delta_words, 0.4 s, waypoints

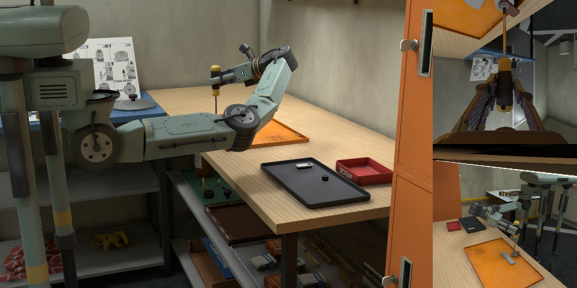R 1 296 1724, -80 31 51, -53 -1 -84, 32. Base. Camera 482, -1 29 96, 100 2 0

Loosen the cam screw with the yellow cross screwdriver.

R down 5 away 3 ccw 11 close 31
